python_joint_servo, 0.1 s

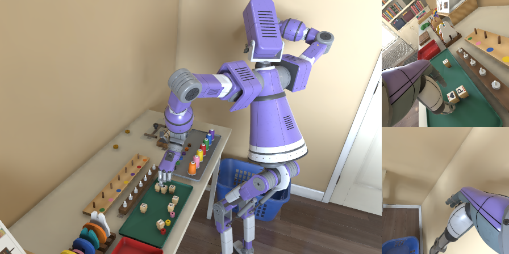R joints 23 114 18 111 102 -64 29, 452 -355 441, 0 0 -100, 100 0 0, 96, tips 15 -12 123, 21 106 124, 4 106 125, -13 107 122. L joints 54 113 -100 133 -141 66 -7, 65 515 73, 0 0 -100, 56 -83 0, 26, tips 15 -19 125, 15 -75 126, 7 -44 74, -10 -41 66. Torso joints 461. Base. Camera -760 1061 893, 68 -55 -48, -59 -80 8
right.servo_j([0.406, 1.998, 0.307, 1.930, 1.789, -1.116, 0.506])
right.gripper.move(0.096)
right.move_thumb(0.015, -0.012, 0.123)
right.move_index(0.021, 0.106, 0.124)
right.move_middle(0.004, 0.106, 0.125)
right.move_ring(-0.013, 0.107, 0.122)
left.servo_j([0.935, 1.975, -1.746, 2.315, -2.466, 1.158, -0.129])
left.gripper.move(0.026)
left.move_thumb(0.015, -0.019, 0.125)
left.move_index(0.015, -0.075, 0.126)
left.move_middle(0.007, -0.044, 0.074)
left.move_ring(-0.010, -0.041, 0.066)
torso.move(0.461)
base.move(0.000, 0.000, 0.000)

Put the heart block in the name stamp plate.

right.servo_j([0.405, 1.997, 0.306, 1.930, 1.787, -1.115, 0.505])
left.servo_j([0.958, 1.951, -1.796, 2.287, -2.499, 1.146, -0.119])
left.move_thumb(0.015, -0.018, 0.125)
left.move_ring(-0.010, -0.041, 0.065)
